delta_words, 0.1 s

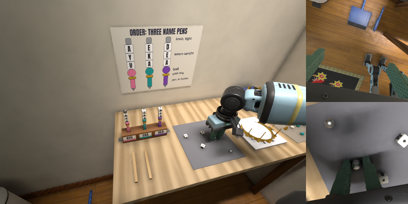R 277 446 346, 0 100 0, -97 0 -23, 21. L -471 219 127, 0 100 0, 95 0 31, 110. Base. Head -18 36. Camera 464, 0 59 81, 100 0 0

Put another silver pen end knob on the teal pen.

R right 0 close 14 L right 0
